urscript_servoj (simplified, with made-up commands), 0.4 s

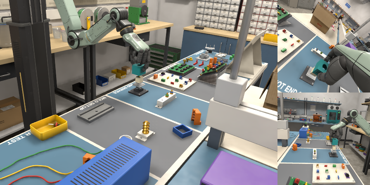R joints 17 21 105 0 -89 0, 663 -160 1018, 0 -1 -100, 96 -30 0, 22, tips 20 29 148, 20 86 150, 8 54 76, -13 51 67. Torso joints 728. Camera 1037 -1266 1412, -29 86 -41, 94 34 6
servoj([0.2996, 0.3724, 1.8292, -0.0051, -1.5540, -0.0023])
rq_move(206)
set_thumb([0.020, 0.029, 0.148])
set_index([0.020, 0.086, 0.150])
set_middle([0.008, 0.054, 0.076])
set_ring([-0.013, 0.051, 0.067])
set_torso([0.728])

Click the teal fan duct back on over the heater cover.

servoj([0.2864, 0.3331, 1.7747, -0.0076, -1.4625, 0.0131])
rq_move(239)
set_thumb([0.026, 0.076, 0.129])
set_index([0.029, 0.037, 0.128])
set_middle([0.008, 0.053, 0.077])
